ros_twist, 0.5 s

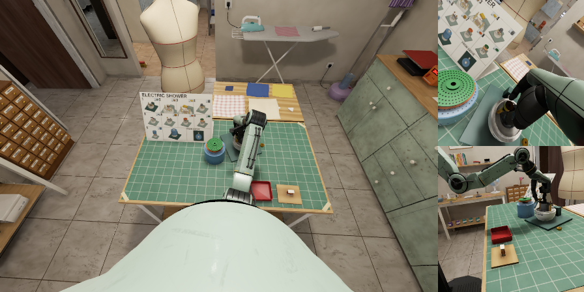R 719 -72 1008, -1 1 -100, 97 26 -1, 19, tips 20 30 148, 20 83 150, 8 52 86, -13 50 77. Camera 103 3 1750, 58 3 -81, 5 -100 0

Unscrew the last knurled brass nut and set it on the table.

twist: {linear: {x: 0.001, y: -0.001, z: 0.001}, angular: {x: 0.00, y: -0.01, z: -1.33}}
gripper: {position: 0.018}
thumb: {thumb_x: 0.000, thumb_y: 0.000, thumb_z: 0.000}
index: {index_x: 0.000, index_y: 0.000, index_z: 0.000}
middle: {middle_x: -0.002, middle_y: -0.001, middle_z: 0.004}
ring: {ring_x: 0.000, ring_y: -0.002, ring_z: 0.001}
